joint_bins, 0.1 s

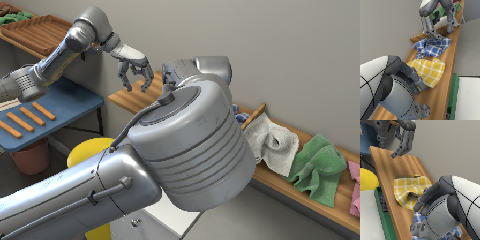R joints 122 66 -115 104 119 -31 3, 691 -175 1165, 5 5 -100, 69 72 7, 22, tips 16 32 134, 25 70 135, 6 71 135, -11 43 71. L joints 67 30 -27 107 59 -96 25, 673 41 1168, 5 -5 -100, -73 68 -7, 28, tips 15 -29 134, 25 -73 136, 7 -72 135, -11 -43 71. Torso joints 725. Base. Camera 162 -572 1637, 62 51 -60, 67 -74 7

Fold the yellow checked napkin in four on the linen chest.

134 122 117 129 119 134 148 29 128 128 128 128 128 128 128 128 128 128 128 128 128 128 128 128 128 128 128 69 128 128 128 128 128 128 128 128 128 128 128 128 128 128 128 128
